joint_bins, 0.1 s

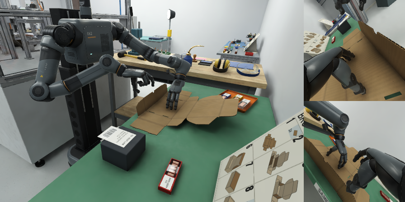R joints 0 34 -29 136 7 -56 28, 508 -95 951, 40 20 -90, 82 36 45, 43, tips 17 6 119, 27 88 121, 6 44 75, -13 40 67. L joints 47 31 -42 79 80 -68 -47, 614 42 837, 2 -3 -100, -10 99 -3, 96, tips 17 11 122, 29 -106 123, 6 -107 125, -18 -107 121. Torso joints 638. Base. Camera 908 -786 1275, -41 79 -44, 88 47 3

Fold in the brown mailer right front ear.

125 147 135 126 158 150 111 132 128 125 129 128 132 129 128 128 128 128 128 128 128 128 128 128 128 128 128 228 128 128 128 128 128 128 128 128 128 128 128 128 128 128 128 128
